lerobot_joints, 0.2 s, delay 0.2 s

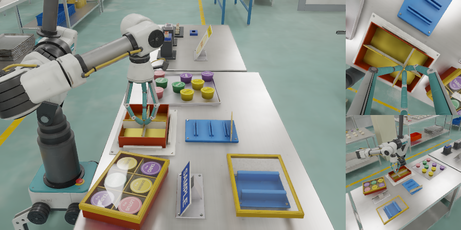R joints -24 105 58 112 -72 102 -54, 457 -344 65, 1 1 -100, -2 -100 -1, 7, tips 0 -9 198, 7 7 199, -7 7 199. Torso joints 162. Base. Camera 573 -1235 598, -2 87 -50, 100 2 -1
{"j1.pos": -23.7, "j2.pos": 104.6, "j3.pos": 58.2, "j4.pos": 111.7, "j5.pos": -72.4, "j6.pos": 101.9, "j7.pos": -54.3, "grip.pos": 4, "thumb_x.pos": 0.0, "thumb_y.pos": -8.9, "thumb_z.pos": 198.4, "index_x.pos": 7.2, "index_y.pos": 7.2, "index_z.pos": 199.0, "middle_x.pos": -6.7, "middle_y.pos": 7.4, "middle_z.pos": 198.8, "t1.pos": 162.3, "forward.pos": 0.0, "left.pos": 0.0, "turn_left.pos": 0.0}

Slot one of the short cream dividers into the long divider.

{"j1.pos": -23.5, "j2.pos": 103.2, "j3.pos": 58.5, "j4.pos": 109.6, "j5.pos": -68.3, "j6.pos": 100.7, "j7.pos": -55.7, "grip.pos": 14, "thumb_x.pos": 0.0, "thumb_y.pos": -19.2, "thumb_z.pos": 199.4, "index_x.pos": 16.2, "index_y.pos": 10.2, "index_z.pos": 199.0, "middle_x.pos": -15.9, "middle_y.pos": 9.5, "middle_z.pos": 199.8, "t1.pos": 162.4, "forward.pos": -0.1, "left.pos": 0.0, "turn_left.pos": 0.0}
